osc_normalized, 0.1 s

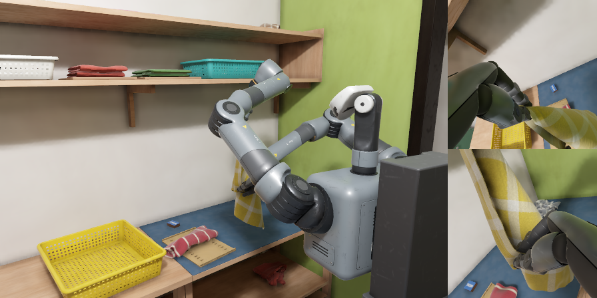R 513 117 263, 74 43 -51, 50 -87 -1, 0, tips 16 40 125, 24 53 126, 6 51 125, -13 48 121. L 575 81 514, -2 14 -99, -86 -50 -5, 0, tips 16 -39 124, 24 -51 125, 6 -50 126, -13 -47 121. Base. Camera -530 694 663, 88 -43 -20, -44 -90 -2

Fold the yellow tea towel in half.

[-0.043, -0.015, 0.026, -0.019, 0.042, -0.013, 1.00, 0.000, 0.000, 0.000, 0.000, 0.000, 0.000, 0.000, 0.000, 0.000, 0.000, 0.000, 0.000, 0.013, 0.006, -0.012, -0.035, -0.001, 0.024, 1.00, 0.000, 0.000, 0.000, 0.000, 0.000, 0.000, 0.000, 0.000, 0.000, 0.000, 0.000, 0.000, 0.000, 0.000, 0.000]
